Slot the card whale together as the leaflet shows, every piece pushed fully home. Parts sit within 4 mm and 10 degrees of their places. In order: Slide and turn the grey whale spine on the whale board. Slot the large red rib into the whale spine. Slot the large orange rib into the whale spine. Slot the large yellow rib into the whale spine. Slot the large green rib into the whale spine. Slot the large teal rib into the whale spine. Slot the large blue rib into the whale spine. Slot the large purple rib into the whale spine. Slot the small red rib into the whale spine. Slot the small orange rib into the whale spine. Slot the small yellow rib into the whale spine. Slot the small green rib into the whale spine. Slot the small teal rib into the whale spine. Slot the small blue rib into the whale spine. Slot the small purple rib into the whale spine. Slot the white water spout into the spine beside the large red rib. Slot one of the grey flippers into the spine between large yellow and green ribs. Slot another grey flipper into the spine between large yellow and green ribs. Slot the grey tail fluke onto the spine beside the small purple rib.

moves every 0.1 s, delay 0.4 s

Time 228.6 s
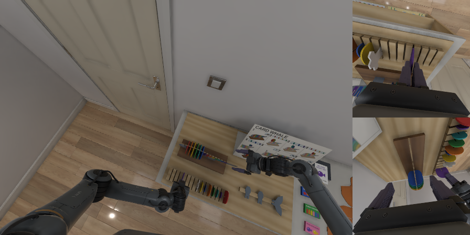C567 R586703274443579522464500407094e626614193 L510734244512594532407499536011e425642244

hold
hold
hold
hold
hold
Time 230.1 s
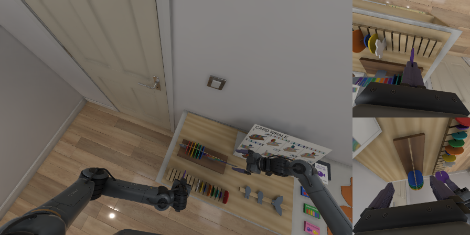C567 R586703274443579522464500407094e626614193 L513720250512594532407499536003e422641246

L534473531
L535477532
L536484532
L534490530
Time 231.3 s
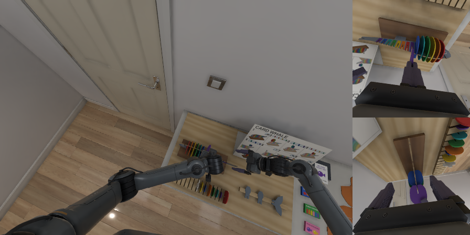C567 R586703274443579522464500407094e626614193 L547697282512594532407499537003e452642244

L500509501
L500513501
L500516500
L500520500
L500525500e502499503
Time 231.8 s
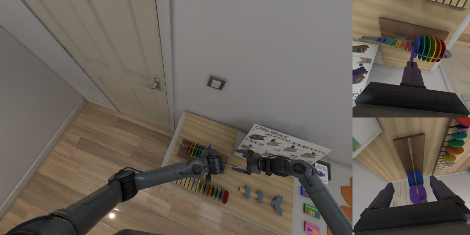C567 R586703274443579522464500407094e626614193 L547698282512594532407500537003e452642244

L500527500e504499503
L500526500e505499500
L500525499e506499499
L499528499e507499498
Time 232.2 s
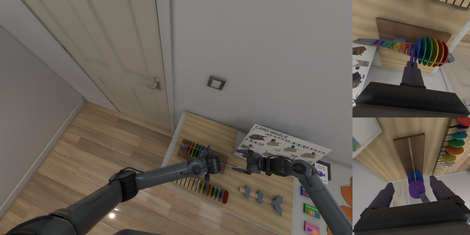C567 R586703274443579522464500407094e626615193 L547707282513594532407500537003e453641245

L498532499e507500497
R500500499 L501500499500500500500
hold
hold
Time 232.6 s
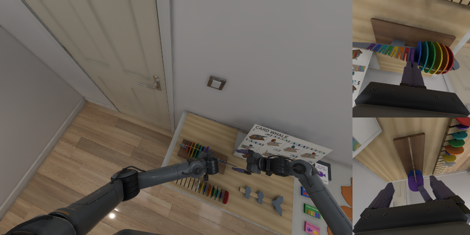C567 R581710277442579522465500406094e622622195 L542721285513594533407500536004e450648246

hold
hold
L501499500499501500510
L501497500498501500508
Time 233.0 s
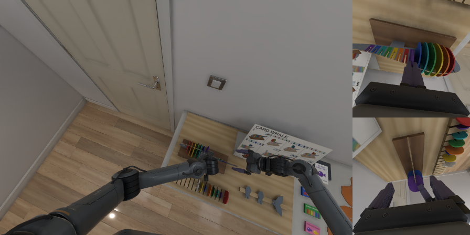C567 R586703274443579522464500407094e626614193 L548714282512593534407499536003e455640245

L500496499496501500500
L500496499496501500500
hold
L500500500499500500500
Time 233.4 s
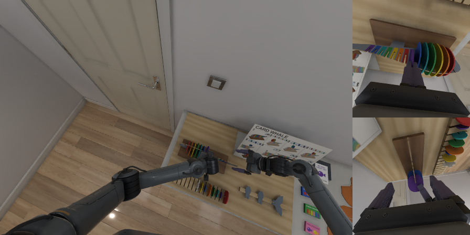C567 R586703274443579522464500407094e626614193 L548714282512594532407499537003e455641245

hold
hold
hold
L500504500502500499500
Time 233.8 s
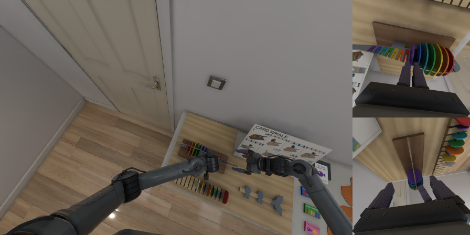C567 R586703274443579522464500407094e626614193 L548713282512595528407501538011e455641243

L500509499503500499500
L499511500
L500512500
L500513500
L500513499
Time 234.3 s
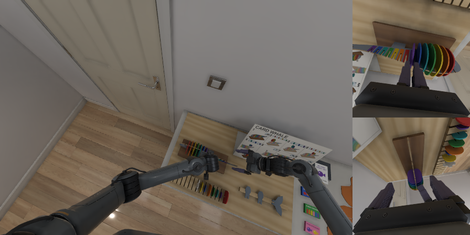C567 R586703274443579522464500407094e626614193 L548714282513595529407501538011e455641244

L500511500
L500509500
L499505500
hold
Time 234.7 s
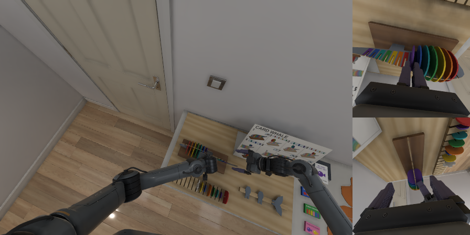C567 R586703274443579522464500407094e626614193 L547720282513594531407501538011e457641244

hold
L500500500500500500489
hold
hold
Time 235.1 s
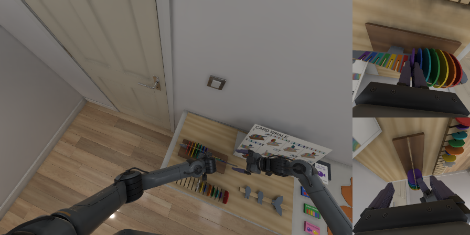C567 R586703274443579522464500407094e626614193 L547723282513594531407501538011e457640244

hold
hold
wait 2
L501502500
L501504500
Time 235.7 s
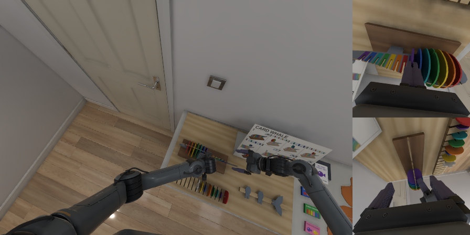C567 R586703274443579522464500407094e626614193 L547723282513594531407501538003e457640244

hold
L500503500500500499510
L500503500500500499508
hold
hold
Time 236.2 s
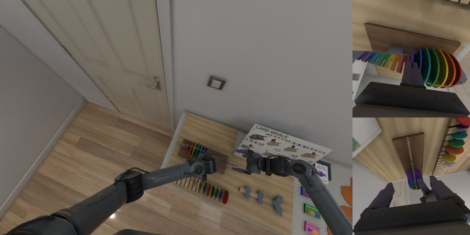C567 R581710276442579522465500406094e622622195 L542730284513594531407500537003e453648245

hold
hold
hold
hold
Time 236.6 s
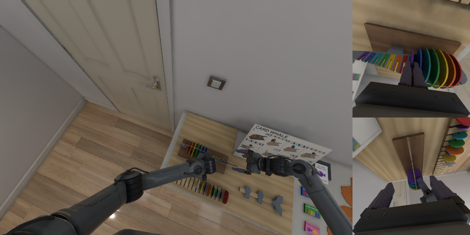C567 R586703274443579522464500407094e626614193 L547724282513594531407501537011e458640244

R498504492498507499460 L500491500
R497508483496515498460 L500482500500501500500
R494513472494522498460 L498479500500508499500
R494515468493527497500 L497478503501516498500
R493516465493529497500 L490479508502522497500e471501508
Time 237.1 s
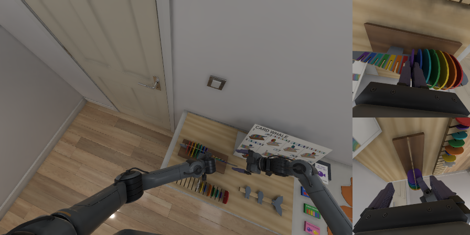C567 R586703273444579524460500408094e626614190 L548722282514594531407501537011e457641244

R493516464493530497460 L484482512502527496540e466500508
R493516464492530496460 L476486517502529497540e465500507
R494517463492530496460 L470488520501529496540e467498509
R495516463493529496473 L466490523501528496540
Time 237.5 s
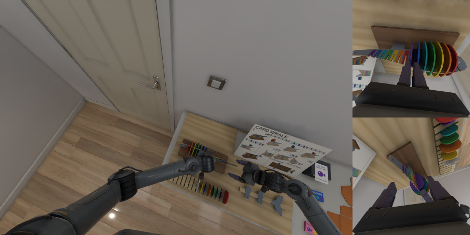C567 R583710259459585534428493430067e622613172 L546713283523593528418503557011e448642246

R494516463493529496500 L463492524502528496540
R494516462492529497500 L463494524501529496540
R493516462492529497500 L463495524501529496540
R494516463493529496500 L466496522501528496540
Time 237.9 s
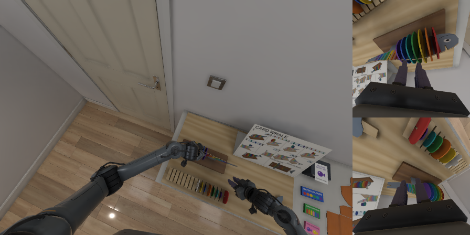C567 R581717243481591538405492471011e610613153 L533707292539591517450505587038e432641250

R493515464493527496500 L469498518501528497540
R495511473495519497500 L475499514502529497528
R497506486497511499500 L481499511502528496500
R499502493498505499500 L489500506501521497500
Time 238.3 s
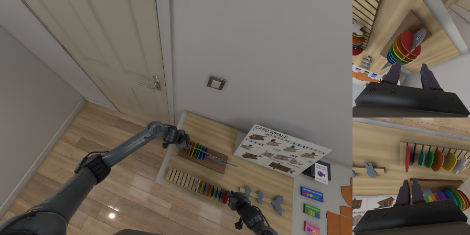C567 R578724226501595531401496516011e592614140 L517705302548588500492504600066e422634260

L496500502501514498500
R501500500500500500500 L499500499500508499500
hold
R500500501
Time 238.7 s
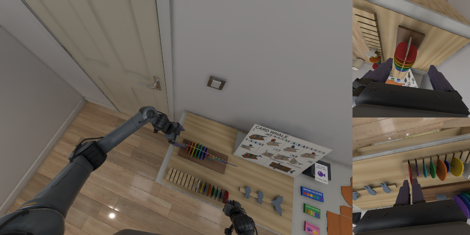C567 R576727218509597524407500536011e583615137 L508704307549585483532501595094e422626270

hold
hold
hold
R500507500
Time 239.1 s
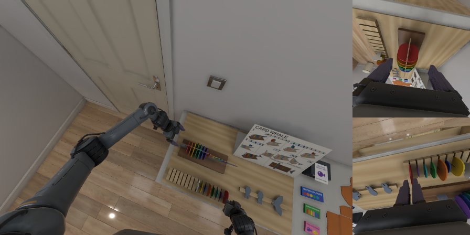C567 R576727218509597524407500536011e583615137 L507704306549585479538501592094e423625272

R500514501
R499517501
R500516500
R500512499
R500507500
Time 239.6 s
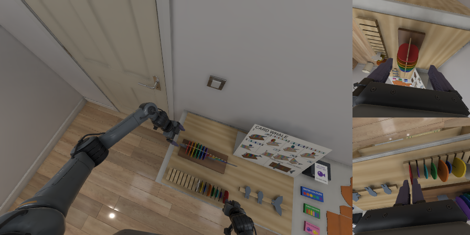C567 R576730218509597524407500536011e582617138 L508704306549585479538501592094e423625272

R499503500
hold
hold
R501500500500500500489
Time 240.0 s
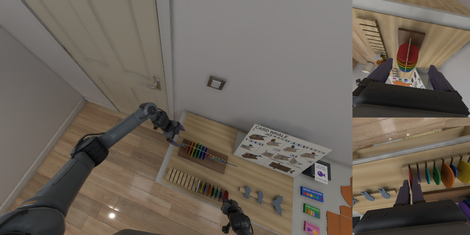C567 R576736218509597524407500536011e581620140 L508704306549585479538501592094e423625272

hold
hold
hold
hold
hold
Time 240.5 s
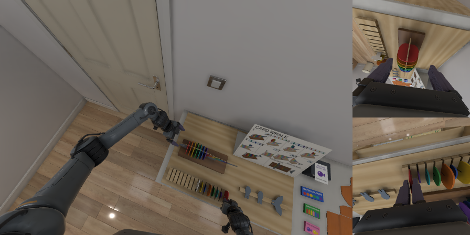C567 R576736218509597524407500536011e581620140 L508704307549585479538501592094e423625272

hold
hold
R500492500
R500483501
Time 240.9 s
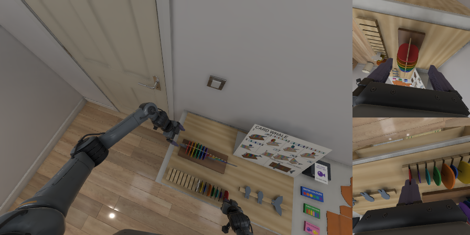C567 R576736218509597524407500536003e581620140 L508704307549585479538501592094e423625272

R501481504
R501481510
R499476521
R497470532
R492470539
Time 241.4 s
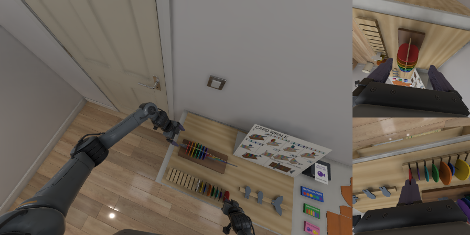C567 R576730219509597524407500536003e582617138 L508704306549585479538501592094e423625272

R487473541
R483477543 L500500500
R482479544
R480481545
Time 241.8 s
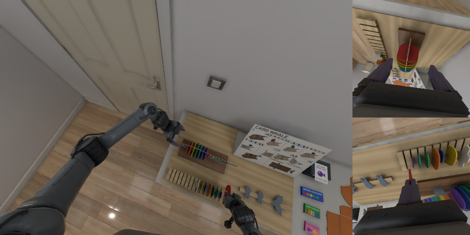C567 R575718231510597524407500536003e583620141 L508704307549585479538501592094e423625272

R479483545500501500500
R479485544
R478487544
R477489544
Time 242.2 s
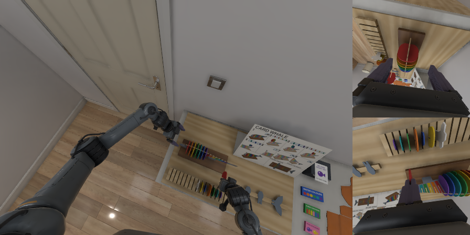C567 R567708251509597524407500536003e581630153 L508704306549585479538501592094e423625272

R478491541
R484494531
R490497520
R495499509
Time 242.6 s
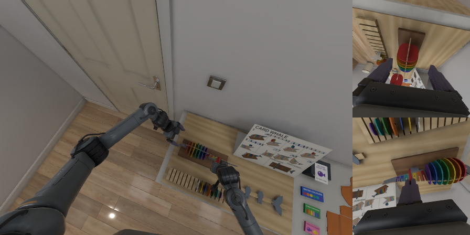C567 R557703270510597524407501537003e583640173 L508704306549585479538501592094e423625272

hold
R500500500
hold
hold
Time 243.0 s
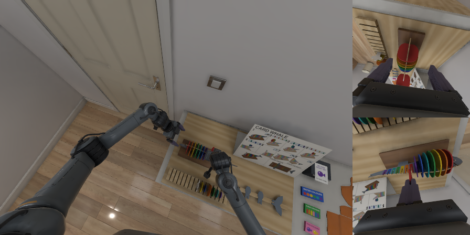C567 R552701280510597524407500537003e581644184 L508704307549585479538501592094e423625272

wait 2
R500505499
R500512499
R500518499
R500521499
R500520500
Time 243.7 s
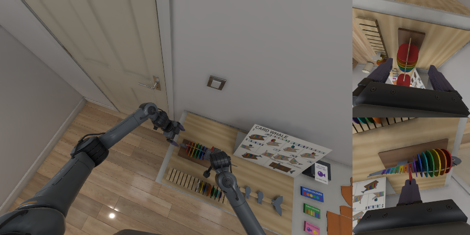C567 R552701280510597524407500537003e581644184 L508704307549585479538501592094e423625272

R500518500
R500514500
R501511500
R501511500
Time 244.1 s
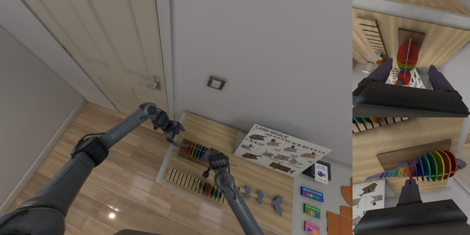C567 R552709280510597524407500537003e579644184 L508704306549585479538501592094e423625272

R500513500
R500515500
R500515500e500501504
R500513500
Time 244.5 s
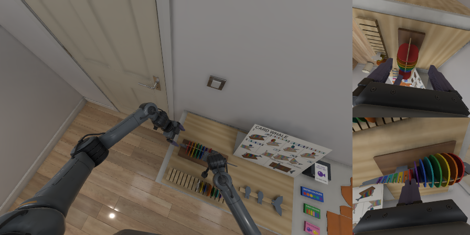C567 R552715280510597524407500537003e577645184 L508704306549585479538501592094e423625272

R500510500
R500508500
R500506501500500500510
R500503500500500500508
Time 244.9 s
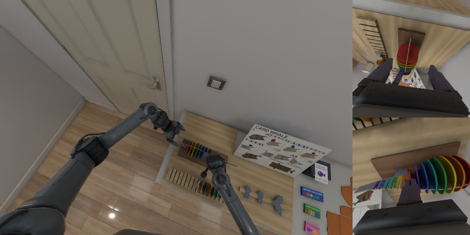C567 R552722280510597524407500537003e576645185 L508704306549585479538501592094e423625272

hold
R500502500
hold
hold
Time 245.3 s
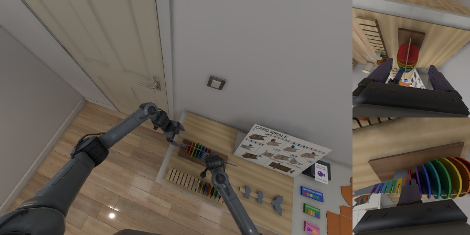C567 R552724280510597524407500537003e576645185 L508704306549585479538501592094e423625272

hold
hold
R500490500
R500480499
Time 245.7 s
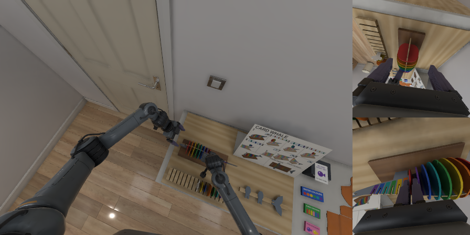C567 R552725280510597524407500537011e576645186 L508704306549585479538501592094e423625272

R500478495
R500480489
R500489474
R500499459
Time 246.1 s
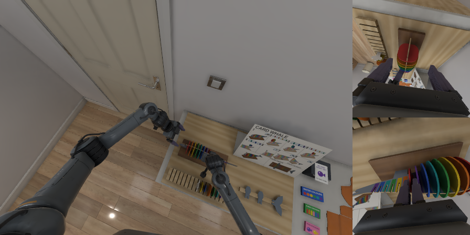C567 R552721280510597524407500537011e577645185 L508704307549585479538501592094e423625272

R500507450
R500512448
R500516448
R500518448500499500500
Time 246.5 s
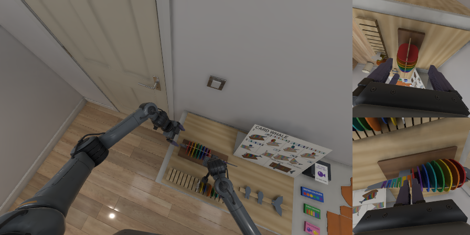C567 R552715269510597524407500537011e583641176 L508704306549585479538501592094e423625272

R500519449
R500519451e510485482
R500515461
R500511473
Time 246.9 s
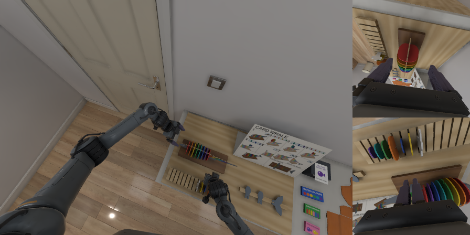C567 R552722246510597524407500536011e591633164 L508704307549585479538501592094e423625272

R500506487
R499502496
R500500500
hold
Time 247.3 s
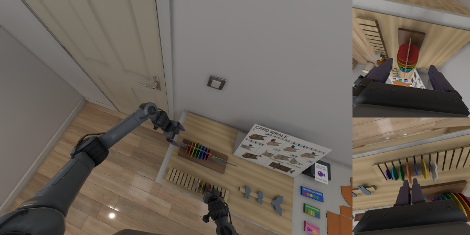C567 R552729228510597524407500536011e594628157 L508704306549585479538501592094e423625272

hold
hold
hold
R500507500
R501514500
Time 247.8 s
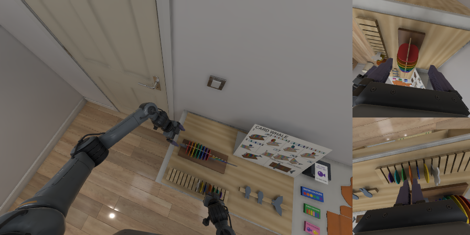C567 R552729227510597524407500536011e594627157 L508704306549585479538501592094e423625272

R500517500
R500516500
R500512500
R501507500
R501504500
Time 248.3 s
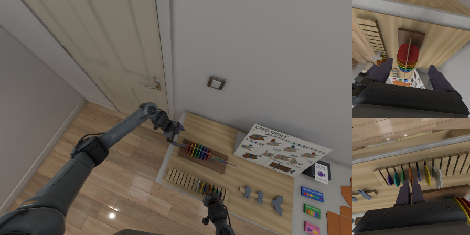C567 R552734227510597524407500536011e592629158 L508704306549585479538501592094e423625272

hold
hold
R500499500500500500489
hold
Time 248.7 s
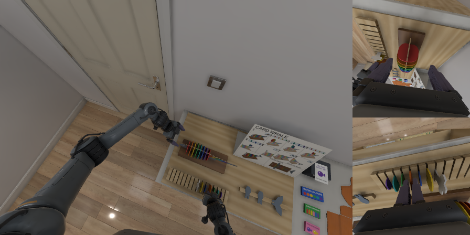C567 R552738227510597524407500536011e591630159 L508704306549585479538501592094e423625272

hold
hold
hold
hold
R500492500
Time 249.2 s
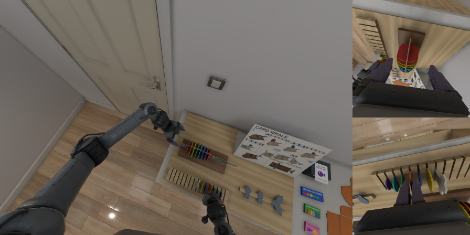C567 R552738227510597524407500536003e591630159 L508704307549585479538501592094e423625272

R500484500
R501482503
R503482509
R505476519
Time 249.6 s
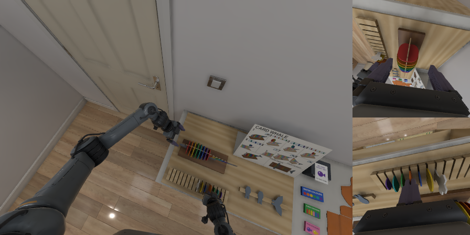C567 R552737227510597524407500536003e591630158 L508704307549585479538501592094e423625272

R506469527e511499508
R505468534
R505469538
R503472541
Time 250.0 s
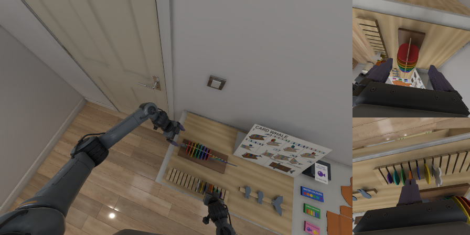C567 R553729230510597524407500536003e594628158 L508704306549585479538501592094e423625272

R503474543
R502477545
R502480546500501500500
R501484546
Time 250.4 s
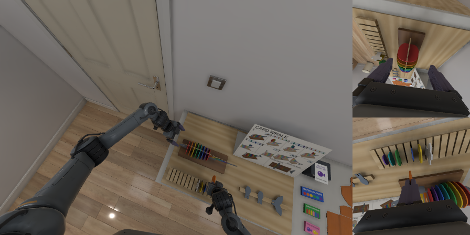C567 R555715245510597524407500536003e595631163 L508704306549585479538501592094e423625272

R501489544
R501495533
R500500521
R500502509
